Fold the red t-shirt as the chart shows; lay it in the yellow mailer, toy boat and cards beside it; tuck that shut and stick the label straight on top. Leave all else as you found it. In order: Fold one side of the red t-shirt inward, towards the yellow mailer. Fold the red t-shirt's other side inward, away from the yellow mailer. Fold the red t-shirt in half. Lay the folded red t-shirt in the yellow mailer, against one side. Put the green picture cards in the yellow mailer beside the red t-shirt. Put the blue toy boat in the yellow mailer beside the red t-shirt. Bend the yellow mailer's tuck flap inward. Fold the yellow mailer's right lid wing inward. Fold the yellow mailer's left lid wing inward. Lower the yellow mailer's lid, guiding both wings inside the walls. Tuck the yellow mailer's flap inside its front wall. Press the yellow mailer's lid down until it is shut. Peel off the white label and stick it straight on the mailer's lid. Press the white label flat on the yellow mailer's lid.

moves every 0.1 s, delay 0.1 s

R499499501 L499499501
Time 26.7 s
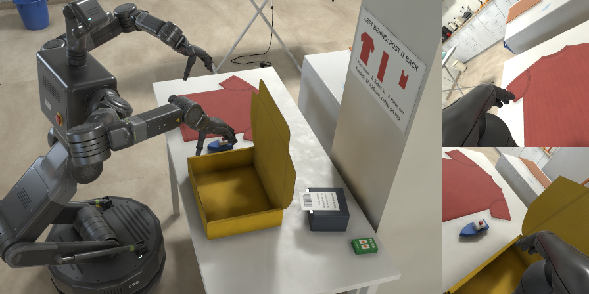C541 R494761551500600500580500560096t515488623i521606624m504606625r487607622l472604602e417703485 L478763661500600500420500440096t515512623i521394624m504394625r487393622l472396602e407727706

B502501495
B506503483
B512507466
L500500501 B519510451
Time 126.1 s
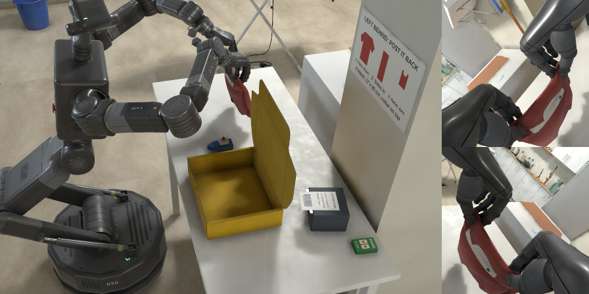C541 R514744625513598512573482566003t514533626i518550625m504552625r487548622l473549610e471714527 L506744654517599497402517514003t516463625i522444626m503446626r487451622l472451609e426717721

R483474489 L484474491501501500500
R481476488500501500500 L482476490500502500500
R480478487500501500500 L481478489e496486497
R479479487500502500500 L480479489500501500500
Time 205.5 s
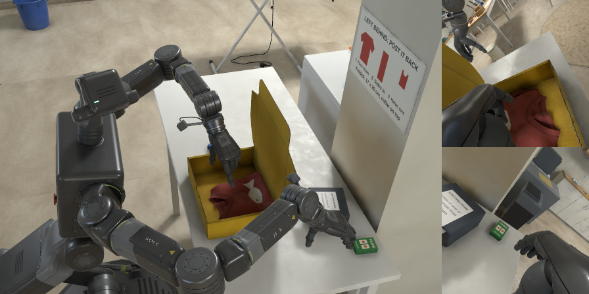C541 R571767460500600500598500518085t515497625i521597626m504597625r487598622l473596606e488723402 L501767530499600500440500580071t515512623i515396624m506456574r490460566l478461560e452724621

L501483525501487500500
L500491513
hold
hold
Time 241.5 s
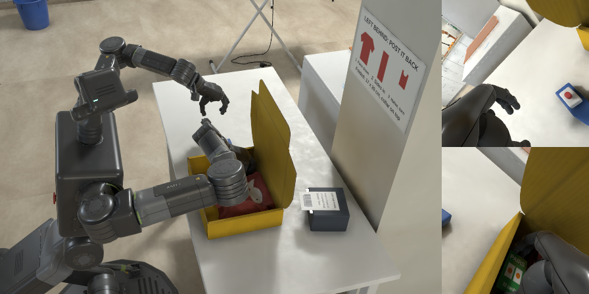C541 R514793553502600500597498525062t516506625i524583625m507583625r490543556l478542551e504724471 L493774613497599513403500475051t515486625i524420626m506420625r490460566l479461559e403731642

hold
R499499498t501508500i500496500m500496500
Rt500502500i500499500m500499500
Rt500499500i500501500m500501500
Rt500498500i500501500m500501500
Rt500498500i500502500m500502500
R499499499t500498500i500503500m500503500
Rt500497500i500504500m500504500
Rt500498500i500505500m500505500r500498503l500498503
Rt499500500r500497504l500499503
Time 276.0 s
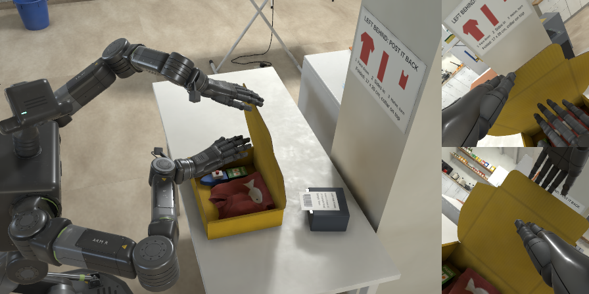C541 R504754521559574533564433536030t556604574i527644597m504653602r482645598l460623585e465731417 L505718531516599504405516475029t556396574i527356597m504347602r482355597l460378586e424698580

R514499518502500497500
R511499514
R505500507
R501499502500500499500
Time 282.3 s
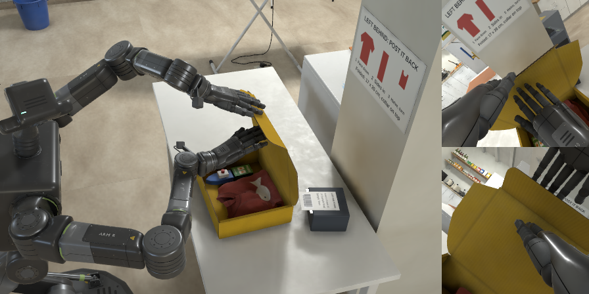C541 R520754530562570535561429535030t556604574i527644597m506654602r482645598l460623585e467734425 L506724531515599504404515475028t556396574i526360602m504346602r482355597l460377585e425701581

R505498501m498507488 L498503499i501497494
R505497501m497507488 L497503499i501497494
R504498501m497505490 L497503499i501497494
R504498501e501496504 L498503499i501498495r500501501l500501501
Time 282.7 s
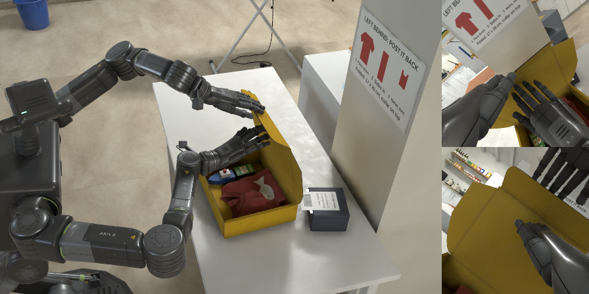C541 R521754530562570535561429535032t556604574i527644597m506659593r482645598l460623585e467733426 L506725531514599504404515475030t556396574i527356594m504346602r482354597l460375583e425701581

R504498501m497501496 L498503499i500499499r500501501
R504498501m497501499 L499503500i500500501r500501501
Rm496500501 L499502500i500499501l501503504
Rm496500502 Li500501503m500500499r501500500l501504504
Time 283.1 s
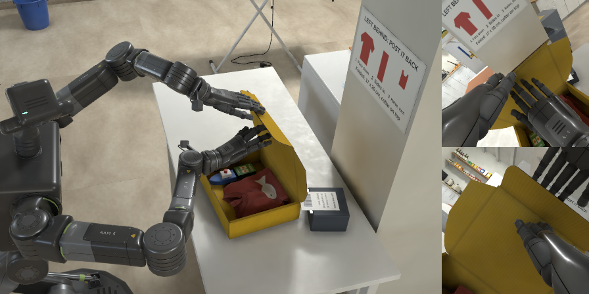C541 R523753531562570535561429535032t556604574i527644597m505658592r482645598l460623585e467733426 L506725531514599504404515475031t556396574i527354593m504346602r482354597l460375582e425702582

Rm496499503 Li499503504r501501500l501504505
Rm496499503 Li499502503m500501500
Rm497499503 Li499503504m500500501r500501501l500504504
Rm497499503 Lm500500501l500504505
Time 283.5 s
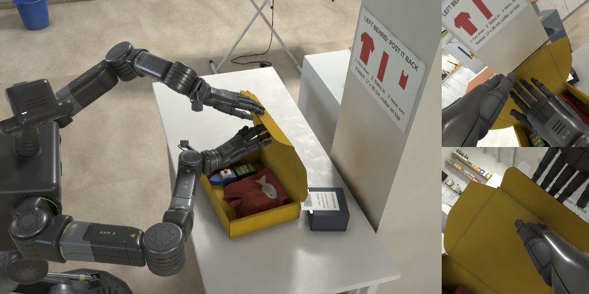C541 R522753531562570535560428535032t556604574i527644597m504658595r482645598l460623585e467733426 L506726531515599504404515475030t556396574i527355594m504347601r483355597l460376584e425702582

R502500499m497498503 Li499503504
Rm497498503 Li499503504l500504504
Rm497498503 Ll500503503
Rm497497504 Li499503504
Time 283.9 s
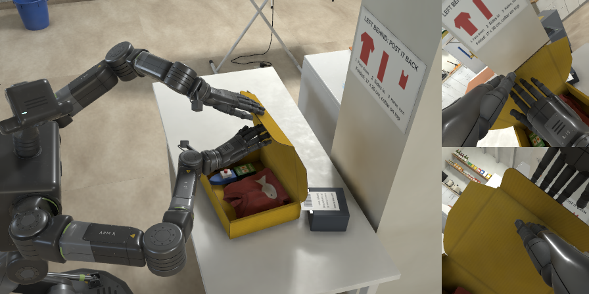C541 R522753531563570535560428535032t556604574i527644597m505657596r482645598l460623585e467733426 L506726531515599504404515476030t556396574i527356596m504347602r483356598l460378585e425702582

Ll501503503
R500501499m496496505 Li499504504
R493501494499501504500m497496505 Li499506506
R485501490498502506500m497496506 Li499505504
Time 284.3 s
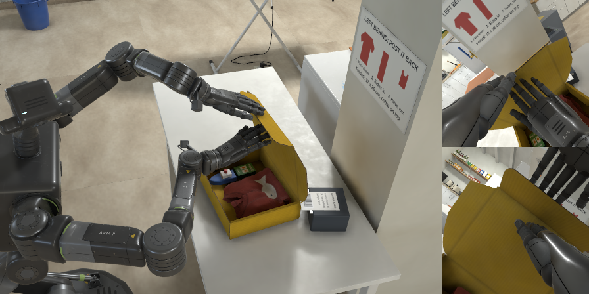C541 R522753530562570535561429535030t556604574i527644597m503655599r482645598l460623585e467733425 L506726531515599504404515475029t556396574i527357598m504347602r483356598l460379587e425702582

R479500487497501506500m499495506 Li500502501
R478500486497501506500m499496505e496489489 Ll500502502
R480500486497501507500m501499501 Li500501500
R481501487496502509500m502502498 Li500498499
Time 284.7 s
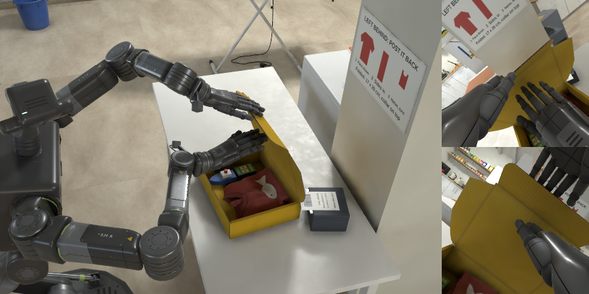C541 R514754524557576531567435536028t556604574i527644597m502651605r482645598l460623585e465729421 L506726531515599504404515475028t556396574i526360599m504347602r483356598l461379587e425702582

R480504484494502512500m503503497 Li500497498l500501501
R479505482493502514500
R477507477492502514500 Ll500500501
R475509476492502514500e494489486
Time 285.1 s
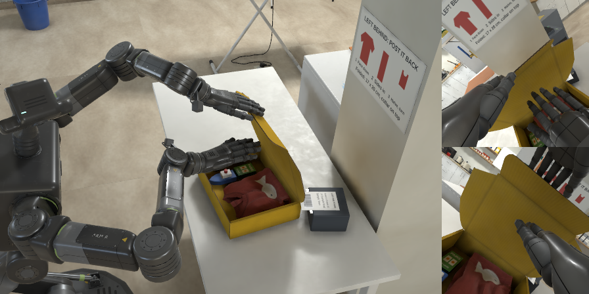C541 R505757517543587523578451539030t556604574i527644597m504654602r482645598l460623585e464725416 L506726531514599504404515475029t556396574i526357597m504347602r483356598l460379587e425702582

R475510473493502514500e492488484 Ll500499499
R476511474493502515500e493492486
R479509476493502515500e493492487
R481510478492502515500e495495492 Ll500499499
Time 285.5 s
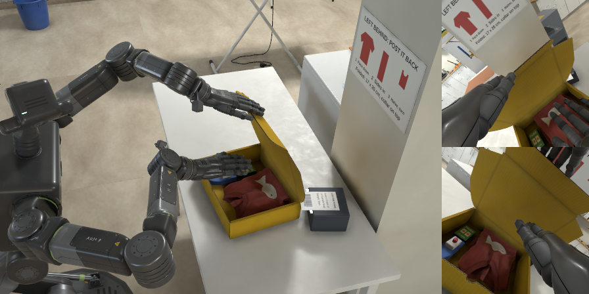C541 R496762506525596513587472540030t556604574i527644597m504654602r482645598l460623585e461721410 L506726531514599504404515475029t556396574i526356597m504347602r483356598l460378586e425702582

R484510479493502514500
R485514477493503515500 Li501500500
R487516475493502515500
R488516475493502515500
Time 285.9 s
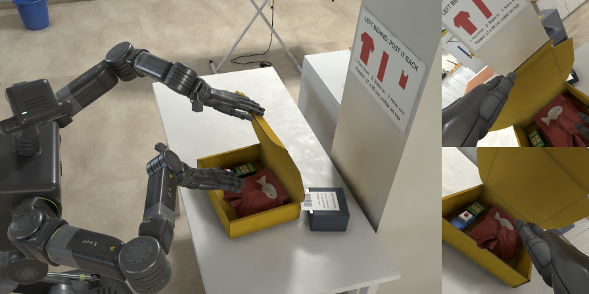C541 R490766498508600505591490539030t556604574i527644597m504654602r482645598l460623585e459721407 L506726531514599504404515475030t556396574i527356597m504347602r483356598l460377585e425702582

R490516478493502515500 Ll499501501
R493514483494502514500
R495513489495502511500
R496513494497501507500 Li500501500
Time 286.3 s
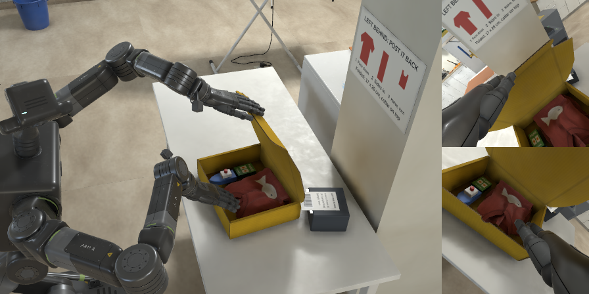C541 R486774489487599496592514536030t556604574i527644597m504654602r482645598l460623585e458723403 L506726531514599504404515475030t556396574i527356596m504347602r483356598l460377585e425702582

R497514499498500504500
R498514501499500503500 Li500501500l501501500
R498509502
hold
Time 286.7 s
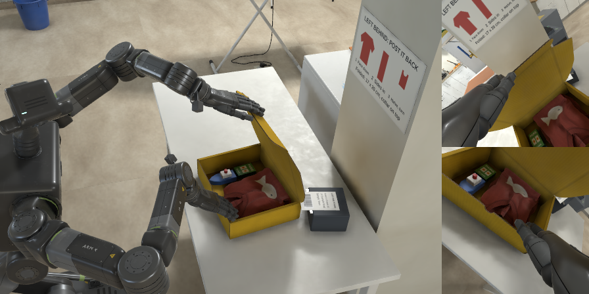C541 R485779489482598494591519536030t556604574i527644597m504654602r482645598l460623585e458725404 L506726531514599504404515475029t556396574i527357597m504347602r483356598l460378585e425702582

Li500500501l500499500
Ll500498499
R499499500 Li500499500l500499500
Ll500502502
Ll500501501
Li500501501
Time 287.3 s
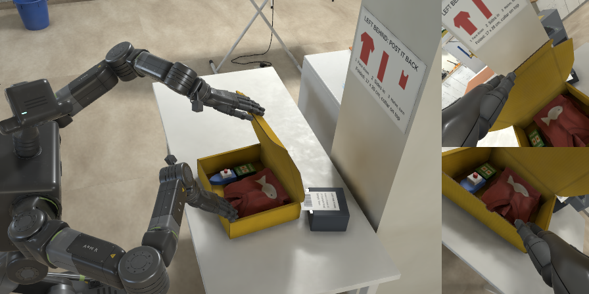C541 R485779489482598494591519536030t556604574i527644597m504654602r482645598l460623585e458725404 L506726531514599504404515475030t556396574i527356596m504346602r483356598l460377585e425702582

Ll501501502
R498500501
R497502501e500498501 Li500501501l501502502
R497504501 Ll501504504
R497504500 Ll500502501
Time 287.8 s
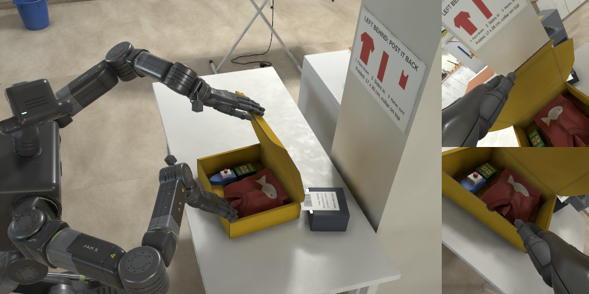C541 R484780489482598494591519536030t556604574i527644597m504654602r482645598l460623585e458725404 L506726531515599504404515475029t556396574i527357597m504346602r483356598l461378586e425702582

R495504500 L497501500
R493502500 L495500500l499498496
R491500501 L493499500l499498496
R490498501 L493499500l499498496
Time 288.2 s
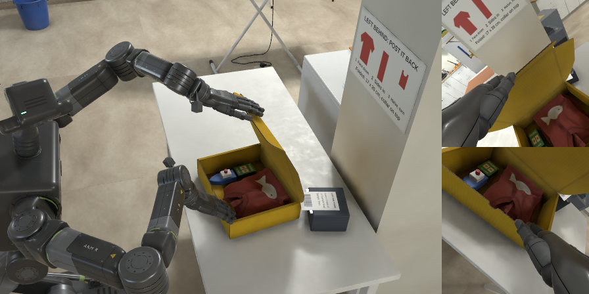C541 R483782488482598494591519536030t556604574i527644597m504654602r482645598l460623585e458725403 L505726531514599504404515475029t556396574i527357597m504346602r483356598l461380589e425702582

R490498501 L492499500l499498495
R491499501 L492499500l499498495
R491499500 L492499500l499499495
R491499500 L493498500l500499498
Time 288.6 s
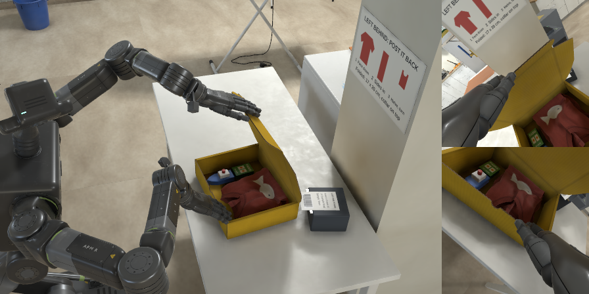C541 R480781489482598494591519536030t556604574i527644597m504654602r482645598l460623585e458725403 L503726530514599504404515475029t556396574i527357597m504346602r483356598l460378586e424702583

R490499500 L493499500l500498500
R490499501 L493499500l500498499
R490499501 L492499500i499500500l500501502
R491499501 L492499500
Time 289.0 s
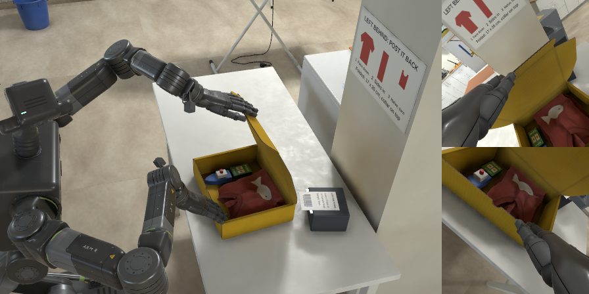C541 R476781489482598494591519536030t556604574i527644597m504654602r482645598l460623585e458725403 L501726530514599504404515475029t556396574i527357597m504346602r483356598l460376583e423701584

R491499501 L493499500
R491499501 L493499500l500500501
R490499501 L493499499l500501502
R490499500 L492499499i501500500
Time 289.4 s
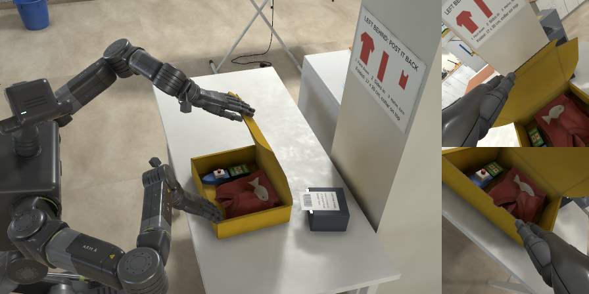C541 R473781489482598494591519536030t556604574i527644597m504654602r482645598l460623585e458725403 L498726530514599504404515475029t556396574i526357597m504346602r483356598l460376584e423701585

R492499500 L494500500
L496500501
R498499501
Ll500501501
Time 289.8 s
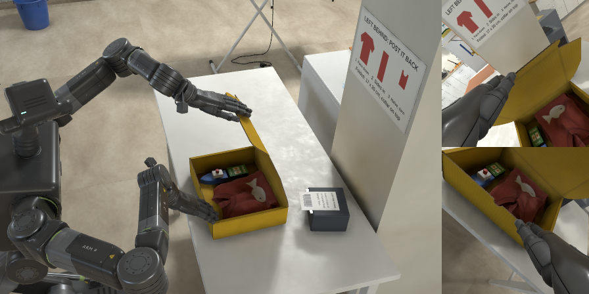C541 R470781489482598494591519536030t556604574i527644596m504654602r482645598l460623585e458725403 L497726529514599504404515475029t556396574i527357597m504346602r483356598l460377585e422701586

Ri500499501
Ll500501500
hold
Ri500499501
hold
L499499500500500499500l499499500
L500501501501499495500t500500501e497497502
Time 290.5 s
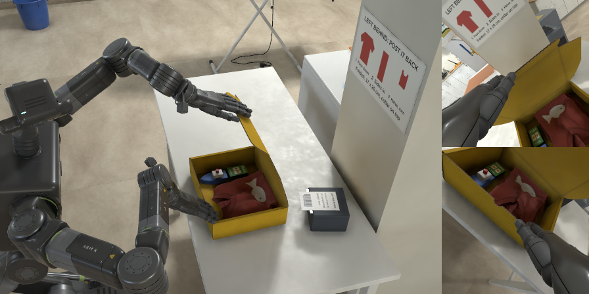C541 R470781489482598494591519536030t556604574i527643597m504654602r482645598l460623585e458725403 L497726530515599504404515475029t556396574i527357597m504346602r483356598l460377584e422701586

L502504501502499491500l500501501
L503506501503499488500l500503503
L504507501503499488500t501500500
L504507502503499488500
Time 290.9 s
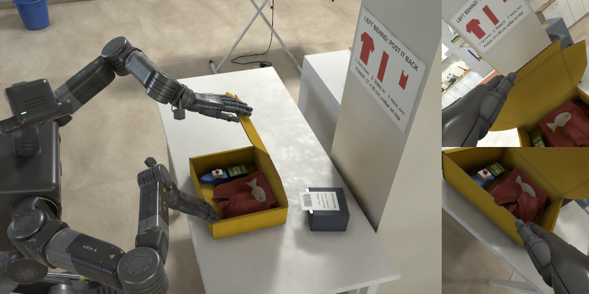C541 R470781489482598494591519536030t556604574i527643597m504654602r482645598l460623585e458725403 L499728530528596508408529475030t556396575i527357597m504346602r483356598l460377585e421701588

L504507502503499488500
R499500500 L504507502503499488500t498499500
L505507502503499488500t496499500l500501502
L505507502503499488500
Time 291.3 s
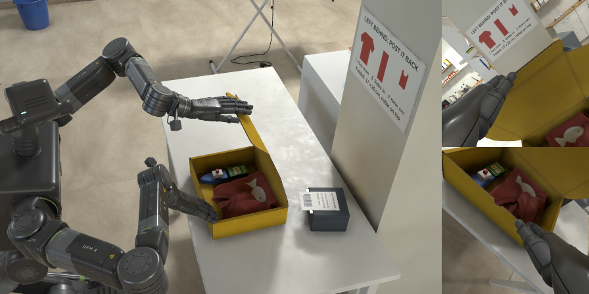C541 R470782489482598494591519536030t556604574i527643597m504654602r482645598l460623585e458725403 L501730531544589512414546476029t556396574i527357597m504346602r483356598l460376584e421703589

R499500501 L506507502503498488500t499500500
R499501501 L506507503503498489500l500501502
L506508503502499490500t499500500l501502503
Ri501499501 L506509503502499491500l501503503
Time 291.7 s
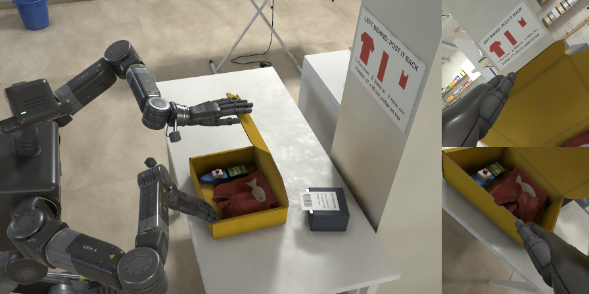C541 R470782489483598494592518536030t556604574i527644596m504654602r482645598l460623585e458726403 L504732531558580517423560478030t555396574i527357597m504346602r483356598l460376584e423706590

R498501500 L506509503502499492500e504506498
Rm500497503e500497501 L506508502501499495500t501500500e504503498
L505508502500499497500t502501501l500503503
R499500501i500498502m500497502 L504508502500499498500l500504504
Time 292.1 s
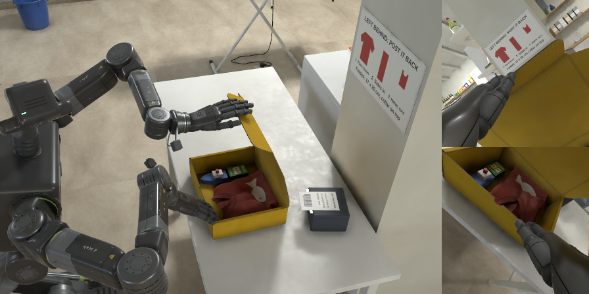C541 R470782489483598494592518536029t556604574i527644596m505652604r482645598l460623585e458725403 L507734532565574519429567479029t556396573i527357597m504346602r483356598l460376583e424707589

Rm500501498 L503509502t499500501
R499501500i500498502m500502497 L504509502500500499500
R499501500499500500500i500497503 L504510502500499499500t498500501l500503503
Rm500501499
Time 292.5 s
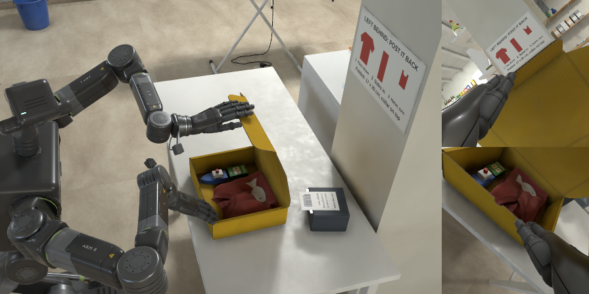C541 R470783489483598494592518536030t555604574i527644596m504653602r482645597l460623585e458725403 L508737532567571520431570480029t555396574i527357597m504346602r483356598l460377584e425710589

Ri500497504 Lt499500502l500502503
Lt498500502l500503504
Lt499500502l500502503
Ri500498503 Lt498500501l500504505
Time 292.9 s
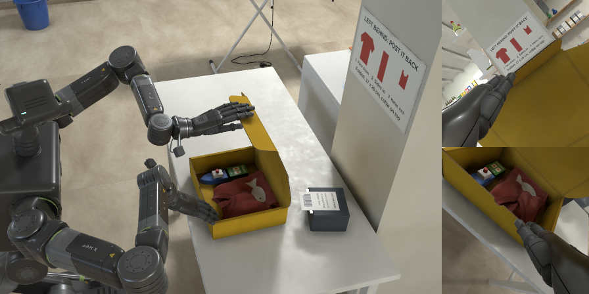C541 R470783489483598494592518536030t555604574i527644596m504653601r482645597l460623585e458725403 L508737532567571520432570480029t555396575i527357597m504346602r483356598l460377584e425710589

Lt497500501
Ll501504505
Lt501501500
Ri500496504 Lt501500500l501504504
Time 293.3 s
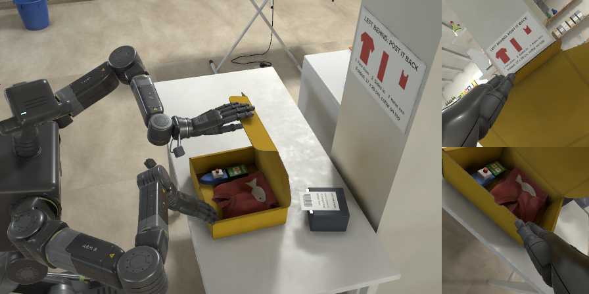C541 R470783489483598494592518536030t555604574i527645596m504653601r482645597l460623585e458725403 L508737532567571520432570480030t554396575i527357597m504346602r483356598l460377585e425710589

Lt499499500l501503504
Ri500497503 L502503501t499499500
Ri500497503 L504505502498500502500t499500500
L506506503498500503500l501504504
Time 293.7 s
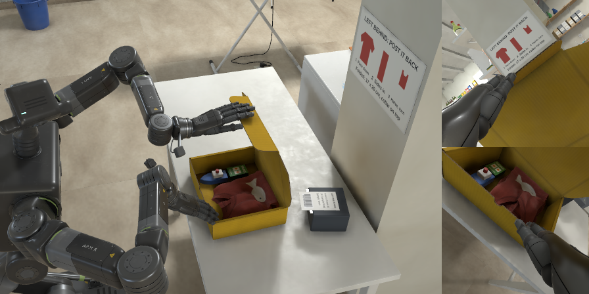C541 R470783489483598494592518536030t555604574i527643596m504653601r482645597l460623585e458725403 L509738533567572520431570480029t555396575i527357597m504347602r483356598l460377585e425710589

L507506504498499503500t501500500
Ri500497504 L507506503498499503500l501506506
L508506503497500504500l500501500
L508506503497500504500l500500498
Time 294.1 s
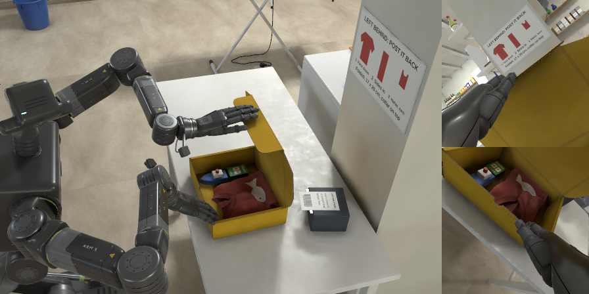C541 R470783489483598494592518536030t555604574i527644597m504653601r482645597l460623585e458725403 L512740533564574519429567478030t556396575i527357597m504346602r483356598l461382591e426712589

L508506503498500504500l500498496
L508506502498500504500l500499497
L507506502l499499497
L507506502498500503500l499499496e501501499
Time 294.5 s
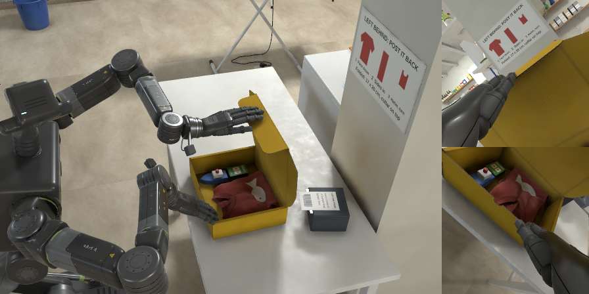C541 R470783489483598494592518536030t555604574i527643597m504653601r482645597l460623585e458725403 L515742534561577519427564477030t556396575i527357597m504346602r483355598l461379587e427713588

L507507503499501503500l499499496
L506506503m500501500l499499496
L503506502i500501502m500501501l499498496
Li500502503m500502502l500500499
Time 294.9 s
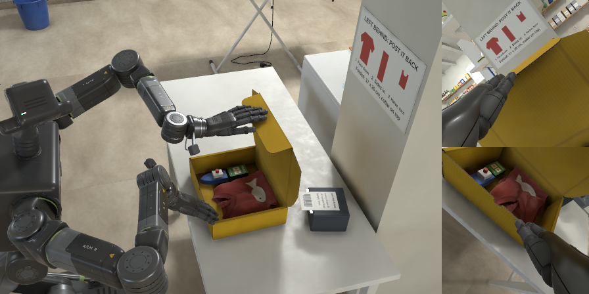C541 R470783489483598494592518536030t555604574i527643597m504653601r482645597l460623585e458725403 L517743535561577518426563478032t556396574i527354594m504345599r482353595l460376582e427713588

Ll500501501
Lt499500500i500502503m500503504r500504504l500501504
Ri500497503 Lr500504505
Li500503503m501504505l501502504
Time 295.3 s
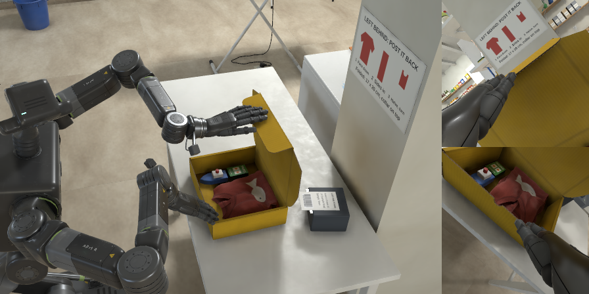C541 R470783489483598494592518536030t555604574i527643597m504653601r482645597l460623585e458725403 L517743535561577518426564478032t555396574i527354594m504344599r482353595l459375583e427713588

Lm501505506l501502502
Li500503503r500505506l500501501
Li500505505m501505506l500502502
R499498500 L500503500498500504500
